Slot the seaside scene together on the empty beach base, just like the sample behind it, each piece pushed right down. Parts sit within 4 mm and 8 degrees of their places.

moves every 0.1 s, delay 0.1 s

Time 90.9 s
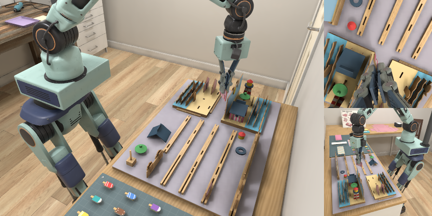C537 R556621444500600499403500477002e475516436

R501493544501481500500
R501498543501481500500
R502501543500481500500
R502503543500481500500
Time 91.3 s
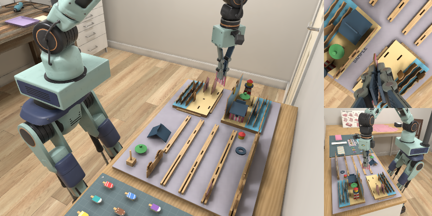C537 R556618463500600499413500451002e477516442

R502505543500481500500
R501508543501481500500
R501510542501481499500
R501513541501482499500
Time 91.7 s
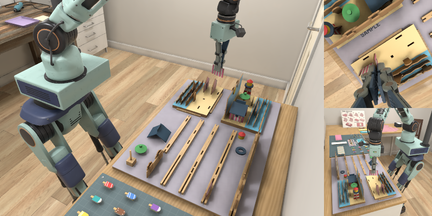C537 R557621482500600500431500428002e481520449

R502516539500483500500
R501521532500485500500
R501523524500489500500
R500519514500494499500
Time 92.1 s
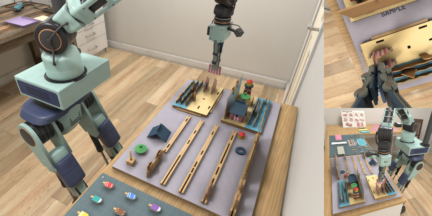C537 R558629497500600499450499413002e487527456

R500514507500497499500
R500509502
R500505500
hold
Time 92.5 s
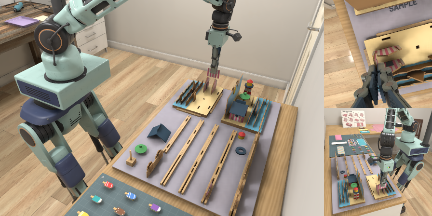C537 R558634500501600499454500411002e489530458

hold
hold
R500501500
R501502500500500501500
R501504499
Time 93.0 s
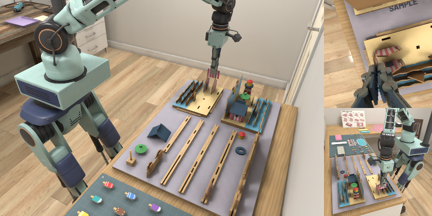C537 R558635500500600499454500411002e489530458

R500505500
R500505500
R500505500
R500505500
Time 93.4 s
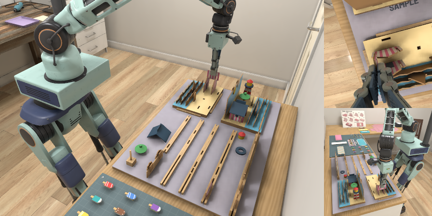C537 R558637500500600499454499411002e490532458

R500505500
R500505500
R500506500
R500506500
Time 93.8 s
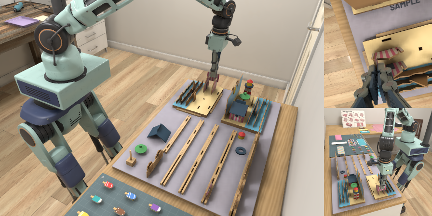C537 R558639500500600499454499411002e490533458

R500505500
R500505500
R500505500
R500505500
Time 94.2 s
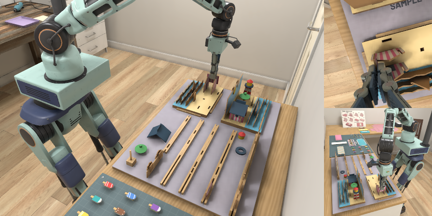C537 R558641500500600499454499411002e491534458

R500505500
R500505500
R500506500
R500506500
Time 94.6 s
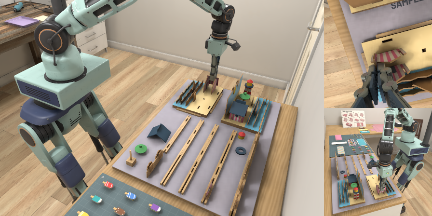C537 R558644500500600499454499411002e492535459

R500505500
R500505500
R500505500
R500505500
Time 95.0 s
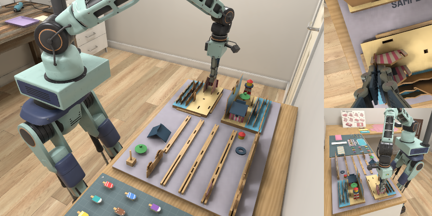C537 R558646500500600499454499411002e492536459

R500505500
R500505500
R500505500
hold
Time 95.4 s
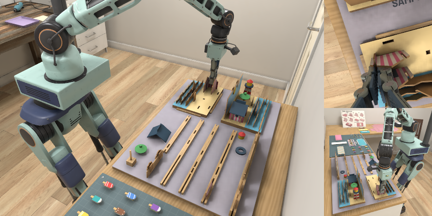C537 R558648500500600499454499411002e493537459

R500502499
R500501499
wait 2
R500501500500500500510
R500501500500500500507
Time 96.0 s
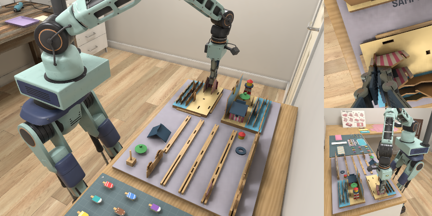C537 R558648500500600500454500411002e493537459

hold
hold
R500495500
R500484500
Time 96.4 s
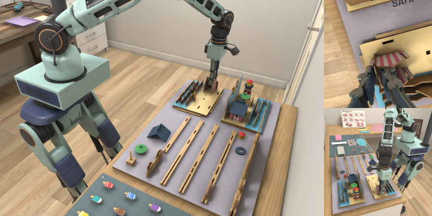C537 R558648500500600500454499411013e493537459

R499471499
R499462497500501500500
R498462490500504500500
R497471479500507500500
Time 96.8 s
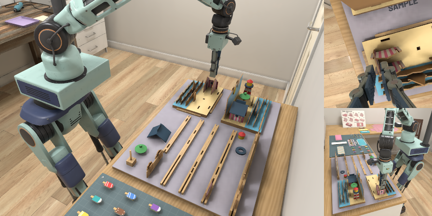C537 R558635499500600500453500412013e490531458

R495481468500510501500e486480486
R493490458500514501500
R492495451500516500500
R491499447500517500500
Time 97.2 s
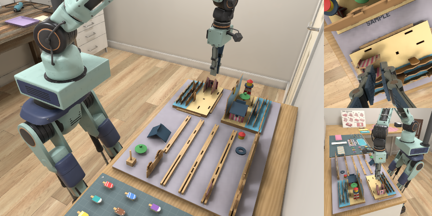C537 R555628484500600500438500421013e484522452

R491501446500517501500
R491504446500518501500
R491505445500518500500
R491505446499517500500
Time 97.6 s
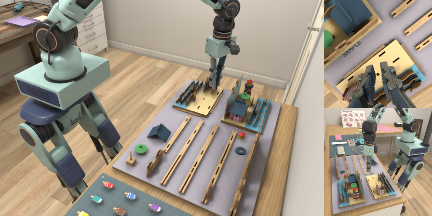C537 R551629460500600500420500440013e477517441

R491505447499517501500
R491506447500517501500
R491506446500517500500
R491506446499517500500
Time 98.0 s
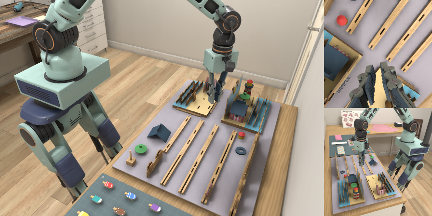C537 R547631437499600500407500463013e473515433

R491506446499518500500
R491506446500518500500
R491506446500517500500
R491507446500517500500
